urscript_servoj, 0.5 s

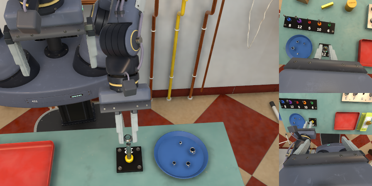R joints -51 44 -12 42 -7 108 40, 438 80 330, 0 0 -100, 0 -100 0, 110. L joints -8 11 1 118 -44 30 35, 478 193 120, 50 -4 -87, -7 -100 0, 20. Torso joints 420. Camera 842 151 668, -67 13 -74, 19 98 0
servoj([-0.8880, 0.7745, -0.2050, 0.7338, -0.1235, 1.8775, 0.7008]) # right
rq_move(0) # right
servoj([-0.1396, 0.1990, 0.0262, 2.0533, -0.7674, 0.5209, 0.6023]) # left
rq_move(208) # left
set_torso([0.420])

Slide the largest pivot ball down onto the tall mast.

servoj([-0.1425, 0.2231, 0.0053, 2.0724, -0.8107, 0.4795, 0.6418]) # left
rq_move(231) # left
